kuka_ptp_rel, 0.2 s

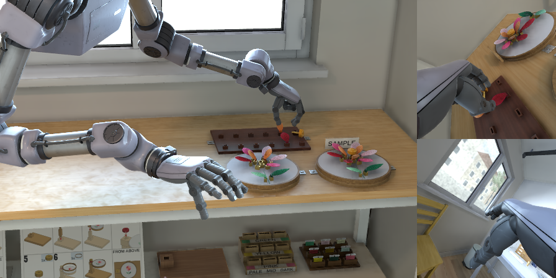R joints -32 2 134 137 29 -134, 406 -235 252, 67 -20 -71, 67 -25 70, 96, tips 15 -12 123, 26 105 124, 5 106 125, -16 106 122, -40 102 103. L joints -5 41 74 26 -38 16, 421 624 87, -3 11 -99, -94 -33 0, 33, tips 15 -23 124, 23 -71 125, 5 -71 125, -11 -40 66, -27 -38 59. Torso joints 652. Base. Camera 668 -1424 930, -22 89 -41, 97 25 2

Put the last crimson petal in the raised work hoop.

R: PTP_REL {A1 -0.02, A2 -0.07, A3 -0.01, A4 -0.01, A5 -0.05, A6 -0.03}
L: PTP_REL {A1 2.30, A2 -1.68, A3 -4.26, A4 -0.99, A5 1.08, A6 -0.04}
